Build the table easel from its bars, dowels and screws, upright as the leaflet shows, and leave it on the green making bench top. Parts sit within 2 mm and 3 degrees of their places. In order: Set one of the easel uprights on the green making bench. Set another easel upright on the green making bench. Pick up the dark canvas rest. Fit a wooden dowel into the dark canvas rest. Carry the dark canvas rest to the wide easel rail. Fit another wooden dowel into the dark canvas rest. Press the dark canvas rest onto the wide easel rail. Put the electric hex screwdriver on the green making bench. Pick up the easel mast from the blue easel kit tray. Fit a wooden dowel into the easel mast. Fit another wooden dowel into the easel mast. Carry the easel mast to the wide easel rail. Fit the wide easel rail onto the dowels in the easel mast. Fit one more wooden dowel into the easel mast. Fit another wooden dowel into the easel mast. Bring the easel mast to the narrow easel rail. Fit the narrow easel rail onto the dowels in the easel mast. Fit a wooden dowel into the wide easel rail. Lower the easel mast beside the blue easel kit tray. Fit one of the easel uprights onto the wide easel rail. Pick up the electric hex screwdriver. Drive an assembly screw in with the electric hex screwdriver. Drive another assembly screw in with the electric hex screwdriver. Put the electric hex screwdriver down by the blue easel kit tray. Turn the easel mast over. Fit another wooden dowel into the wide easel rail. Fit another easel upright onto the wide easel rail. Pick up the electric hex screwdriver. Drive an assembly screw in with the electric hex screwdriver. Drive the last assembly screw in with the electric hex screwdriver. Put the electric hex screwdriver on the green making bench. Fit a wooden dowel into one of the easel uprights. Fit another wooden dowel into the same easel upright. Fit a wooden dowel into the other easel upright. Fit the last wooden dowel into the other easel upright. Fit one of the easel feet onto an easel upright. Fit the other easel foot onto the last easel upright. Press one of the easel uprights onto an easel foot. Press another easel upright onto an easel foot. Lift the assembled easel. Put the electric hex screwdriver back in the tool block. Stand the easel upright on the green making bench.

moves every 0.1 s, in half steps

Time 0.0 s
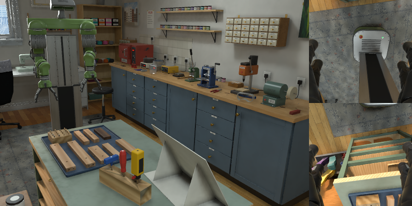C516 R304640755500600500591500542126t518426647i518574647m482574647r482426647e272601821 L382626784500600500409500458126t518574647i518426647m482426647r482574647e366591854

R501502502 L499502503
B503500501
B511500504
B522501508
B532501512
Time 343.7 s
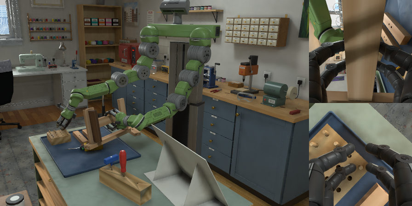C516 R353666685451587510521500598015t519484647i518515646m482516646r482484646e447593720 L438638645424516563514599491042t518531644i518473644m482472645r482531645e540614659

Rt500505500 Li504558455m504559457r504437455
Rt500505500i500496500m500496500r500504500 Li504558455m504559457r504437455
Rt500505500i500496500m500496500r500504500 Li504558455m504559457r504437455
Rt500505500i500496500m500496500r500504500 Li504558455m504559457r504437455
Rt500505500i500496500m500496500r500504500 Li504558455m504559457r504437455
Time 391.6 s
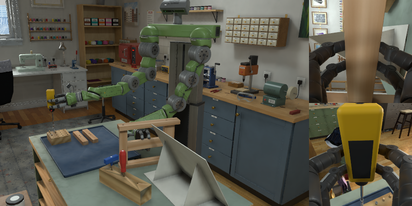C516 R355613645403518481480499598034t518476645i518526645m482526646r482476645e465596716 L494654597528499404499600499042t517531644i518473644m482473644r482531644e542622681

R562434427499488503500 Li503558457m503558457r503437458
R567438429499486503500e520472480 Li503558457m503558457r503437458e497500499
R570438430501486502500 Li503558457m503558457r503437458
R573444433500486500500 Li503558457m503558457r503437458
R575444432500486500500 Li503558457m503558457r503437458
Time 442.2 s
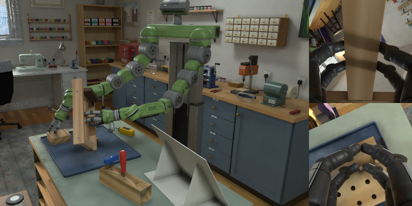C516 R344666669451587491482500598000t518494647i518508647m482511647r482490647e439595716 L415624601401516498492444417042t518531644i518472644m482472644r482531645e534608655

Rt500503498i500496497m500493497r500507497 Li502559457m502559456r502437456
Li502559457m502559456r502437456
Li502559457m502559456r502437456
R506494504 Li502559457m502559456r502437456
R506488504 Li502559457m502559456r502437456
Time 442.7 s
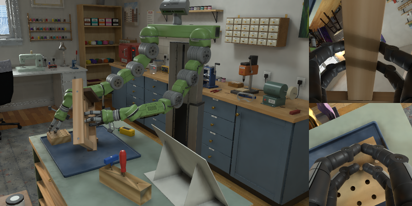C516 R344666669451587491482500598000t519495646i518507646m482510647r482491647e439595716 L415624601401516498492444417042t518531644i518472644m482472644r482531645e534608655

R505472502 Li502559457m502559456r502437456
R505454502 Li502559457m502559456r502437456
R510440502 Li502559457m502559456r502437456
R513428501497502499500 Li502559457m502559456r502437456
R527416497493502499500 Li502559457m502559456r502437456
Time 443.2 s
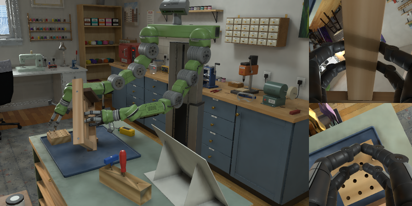C516 R345655669451587491483501598000t519495646i518507646m482510647r482491647e442596717 L415624601401516498492444417042t518531644i518472644m482472644r482531645e534608655

R541408493488504499500 Li502559457m502559456r502437456
R553402492486504497500 Li502559457m502559456r502437456
R560398491485506496500t500502499 Li502559457m502559456r502437456
R566400491482506495500e521504502 Li502559457m502559456r502437456e496492495
R569400487482506495500i500497499 Li502559457m502559456r502437456
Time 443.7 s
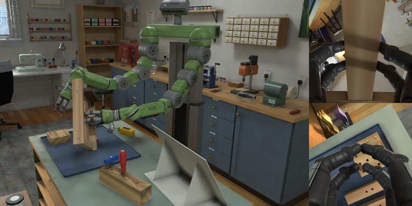C516 R358630666452586481487514598000t519494646i518507646m482510647r482491647e450599720 L415624601401516498492444417042t518531644i518472644m482472644r482531645e534608655

R571402487482506493500t500502499 Li502559457m502559456r502437456
R573406488479506492500 Li502559457m502559456r502437456
R577410486479506492500 Li502559457m502559456r502437456
R583414485479508492500 Li502559458m502559457r502437457
R589422485475508489500 Li502559457m502559456r502437456
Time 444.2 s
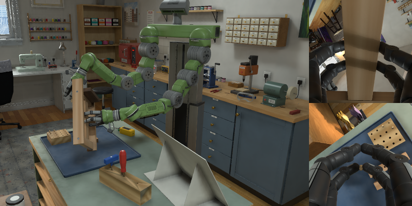C516 R377606662455583468494533594000t519494646i518508646m482510647r482491647e456598721 L415624601401516498492444417042t518531644i518472644m482472644r482531645e534608655

R595430482475508487500i500496499 Li502559457m502559456r502437456
R595440482475506487500 Li502559457m502559456r502437456
R593450483475506489500 Li502559458m502559457r502437457
R573464488480506489500i500496498 Li502559458m502559457r502437457
R551478491488504492500 Li502559457m502559456r502437456
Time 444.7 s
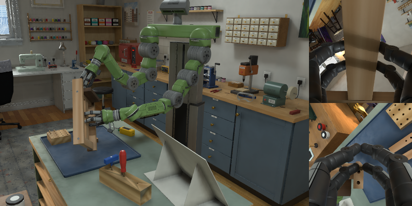C516 R400591657460578452504553585000t519494646i518507646m482510647r482491647e464599723 L415624601401516498492444417042t518531644i518472644m482472644r482531645e534608655

R527490497 Li502559457m502559456r502437456
R511494500 Li502559457m502559456r502437456
R503496501499498498500 Li502559458m502559457r502437457
Li502559458m502559457r502437457
Ri500497499 Li502559457m502559456r502437456
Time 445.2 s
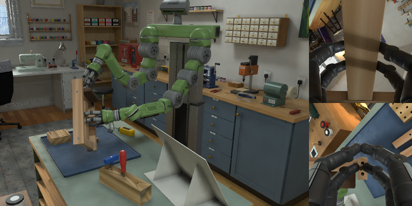C516 R403590656462578451505555583000t519494646i518507646m482510647r482491647e465598723 L415624601401516498492444417042t518531644i518472644m482472644r482531645e534608655

R506498504 Li502559457m502559456r502437456
R505506502498502501500 Li502559457m502559456r502437456
R504514500496502502500 Li502559458m502559457r502437457
R504512500 Li502559458m502559457r502437457
R504504500498500501500 Li502559457m502559456r502437456
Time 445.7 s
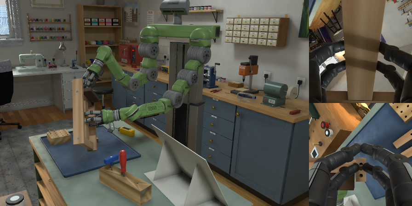C516 R403593656461577450506556582000t519494646i518507646m482510647r482491647e466601724 L415624601401516498492444417042t518531644i518472644m482472644r482531645e534608655

Li502559457m502559456r502437456
Li502559457m502559456r502437456
Li502559458m502559457r502437457
Li502559458m502559457r502437457
R504498505 Li502559457m502559456r502437456
R502500505 Li502559457m502559456r502437456
Li502559457m502559456r502437456
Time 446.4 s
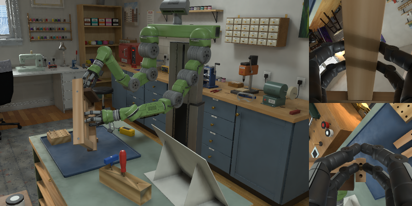C516 R403593656461577449505557582000t519494646i518507646m482510647r482491647e466601724 L415624601401516498492444417042t518531644i518472644m482472644r482531645e534608655

Li502559458m502559457r502437457
Li502559458m502559457r502437457
Li502559457m502559456r502437456
Li502559457m502559456r502437456
R503496501 Li502559457m502559456r502437456
R502496499 Li502559458m502559457r502437457
R502498499 Li502559458m502559457r502437457
R503502497 Li502559457m502559456r502437456
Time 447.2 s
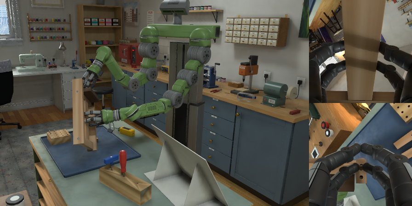C516 R402593655461577449506557582000t519494646i518507646m482510647r482491647e465601724 L415624601401516498492444417042t518531644i518472644m482472644r482531645e534608655

R505506496 Li502559458m502559457r502437456
R505506498 Li502559458m502559457r502437456
R505502498 Li502559458m502559457r502437457
R506500499 Li502559457m502559456r502437456
Li502559458m502559457r502437456
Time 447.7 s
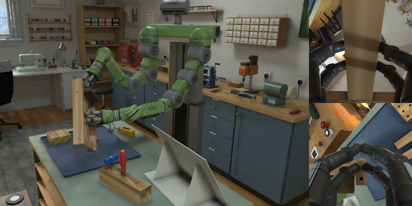C516 R402595654461577449505557582000t519494646i518507646m482511647r482491646e466602724 L415624601401516498492444417042t518531644i518472644m482472644r482531645e534608655

Li502559458m502559457r502437456
Li502559458m502559457r502437456
Li502559458m502559457r502437456
Rt500502499m500494498r500505498 Li502559458m502559457r502437456
Rt500497500i500501500m500498499r500500499 Li502559458m502559457r502437456
R504498500t500492500i500506500m500503499r500495500 Li502559458m502559457r502437456
Rt500491500i500509500m500505499r500493500 Li502559458m502559457r502437456
Rm500506500r500494500 Li502559457m502559457r502437456
